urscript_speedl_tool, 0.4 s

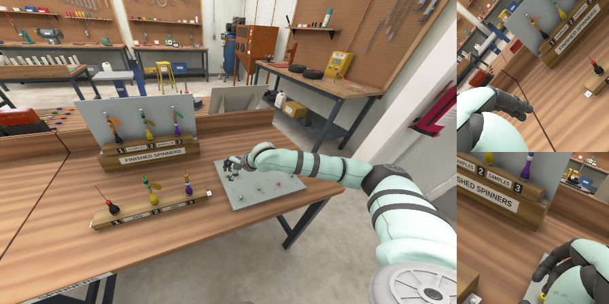R 14 449 405, -40 90 -14, -33 0 94, 14, tips 14 21 91, 14 59 92, 5 36 62. L -458 232 -2, 0 100 0, 34 0 -94, 81, tips 13 10 103, 18 -89 104, 3 -90 105. Base. Head -20 32. Camera 550, 3 63 77, 100 -5 0

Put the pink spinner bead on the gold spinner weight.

speedl(in_tool([-0.217, -0.034, -0.048, -0.12, 0.01, 0.24]), a=5) # right
rq_move(209) # right
set_thumb([0.000, 0.000, 0.000]) # right
set_index([0.000, 0.000, 0.000]) # right
set_middle([0.000, 0.000, 0.000]) # right
speedl(in_tool([0.000, 0.000, 0.000, 0.00, 0.00, 0.00]), a=5) # left
rq_move(0) # left
set_thumb([0.000, 0.000, 0.000]) # left
set_index([0.000, 0.000, 0.000]) # left
set_middle([0.000, 0.000, 0.000]) # left
set_base([0.000, 0.000, 0.000])
set_head([0.00, 0.00])
